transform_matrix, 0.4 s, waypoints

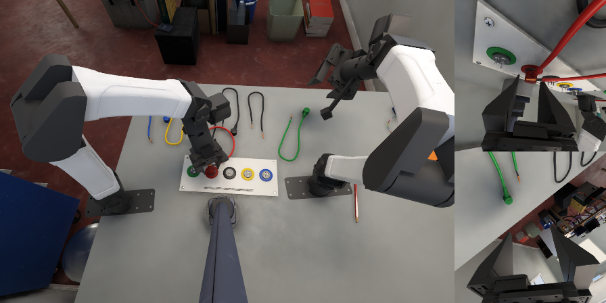R 321 -325 135, 61 14 -78, 32 85 41, 75. L 134 27 31, -58 -22 -79, 35 -94 0, 40. Camera -99 -5 624, 43 -4 -90, -8 -100 0
right matrix: -0.722 0.323 0.611 0.321 0.502 0.853 0.142 -0.325 -0.476 0.410 -0.779 0.135; gripper: 0.075
left matrix: 0.740 0.347 -0.576 0.134 0.271 -0.938 -0.217 0.027 -0.615 0.004 -0.788 0.031; gripper: 0.040

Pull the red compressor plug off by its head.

left matrix: 0.740 0.347 -0.576 0.135 0.271 -0.938 -0.217 0.026 -0.615 0.004 -0.788 0.029; gripper: 0.036
